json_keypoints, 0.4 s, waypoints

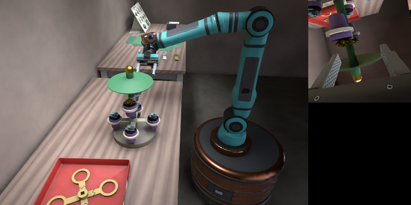R 611 -46 270, 31 88 -36, -94 34 1, 72. Base. Camera 779 913 747, -18 -81 -56, -97 22 -1
{"arm": {"points": [573.8, -151.6, 313.6, 654.2, -61.7, 269.5, 568.0, -30.8, 270.5]}, "base": [0.0, 0.0, 0.000]}

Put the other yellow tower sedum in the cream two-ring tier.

{"arm": {"points": [515.8, -145.1, 327.0, 595.9, -55.1, 282.6, 509.7, -24.4, 283.7]}, "base": [0.0, -0.1, 0.000]}
